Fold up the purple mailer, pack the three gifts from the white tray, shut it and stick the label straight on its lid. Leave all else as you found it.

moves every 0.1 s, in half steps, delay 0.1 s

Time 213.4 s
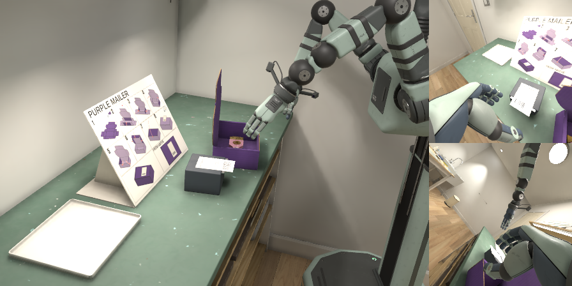C524 R575637617478581445478441423040t513513604i518565605m504565605r489566602e607556685 L537621551475582552557470576067t513501604i518422605m503421605r490421602e623534560

R502538499e499542498 L502538499e496542499
R502540499e498542499 L502538499e496542499
R502538501e500540500 L502538501e498542501
R502538501e500542500 L502540501e496542501
R502540499e498542501 L502540499e496542499
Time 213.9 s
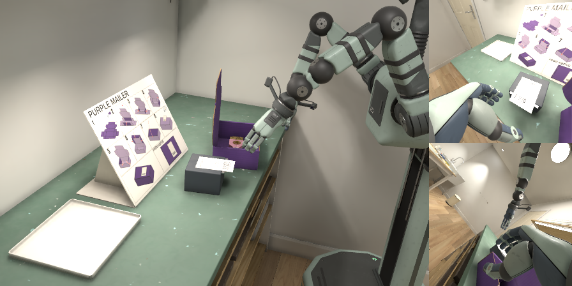C524 R575647617478580445478441423040t513513604i518565605m504565605r489566602e608567685 L537631552475582552557470576067t513501604i518422605m503421605r490421602e623545560

R502538499e498542499 L502538499e498542499
R502536499e499540498 L502536499e498542501
R502538499e500540500 L502536499e498542501
R502540499e498542501 L502538499e498542499
R502536499e500540500 L502536499e498542501
